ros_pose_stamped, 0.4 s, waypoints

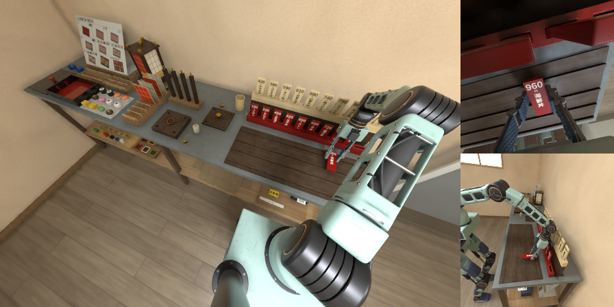R 559 -173 43, -33 0 -94, 1 -100 0, 41. Base. Camera -15 161 718, 49 20 -85, 38 -92 0
pose: {position: {x: 0.5588, y: -0.1725, z: 0.0429}, orientation: {x: 0.986, y: 0.005, z: -0.169, w: 0.001}}
gripper: {position: 0.0407}
base: {forward: 0.0000, left: 0.0000, turn_left: 0.000}

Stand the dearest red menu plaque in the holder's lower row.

pose: {position: {x: 0.5626, y: -0.1818, z: 0.0929}, orientation: {x: 0.999, y: -0.015, z: -0.051, w: 0.001}}
gripper: {position: 0.0315}
base: {forward: 0.0000, left: -0.0001, turn_left: 0.000}
